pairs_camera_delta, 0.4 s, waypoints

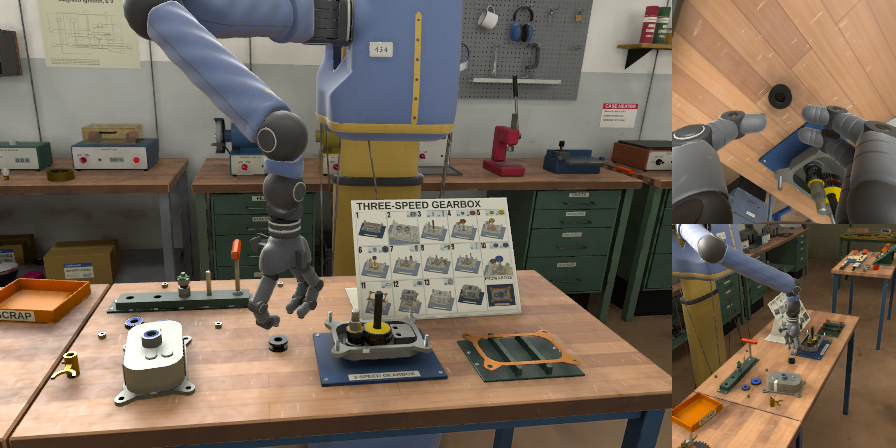R -99 187 991, -2 95 30, 63 -22 74, 39, tips 0 -32 158, 15 30 160, -15 30 160. Base. Camera 552, 2 -95 -31

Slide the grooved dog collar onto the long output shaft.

position x=-17 y=+30 z=+13 rotation rx=-0.5 ry=+7.0 rz=+2.4 thumb thumb_x=+0 thumb_y=-1 thumb_z=+0 index index_x=+0 index_y=+1 index_z=+0 middle middle_x=+0 middle_y=+0 middle_z=+0 | base forward=+0 left=+0 turn_left=+0.0
